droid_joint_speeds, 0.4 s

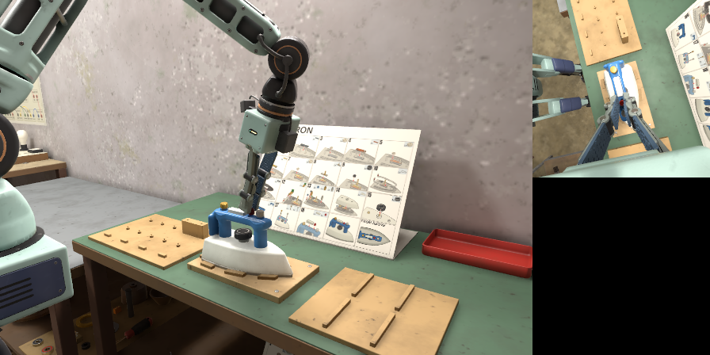R joints 2 30 -38 105 36 69 -149, 427 -157 990, -1 34 -94, 100 3 0, 11. Torso joints 368. Base. Camera -101 -629 1204, 75 62 -23, 63 -78 -2

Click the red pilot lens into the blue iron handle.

[0.01, 0.02, 0.02, 0.00, 0.01, -0.02, -0.03, 1.00, 0.000, 0.000, 0.000, 0.000]
